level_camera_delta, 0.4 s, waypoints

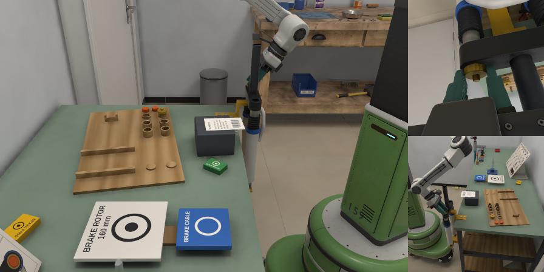R 173 448 1188, -58 82 2, -3 0 -100, 30. Base. Camera 558, 0 49 87, 100 0 0

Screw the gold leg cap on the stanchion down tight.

R501500499500500500511 B500500500
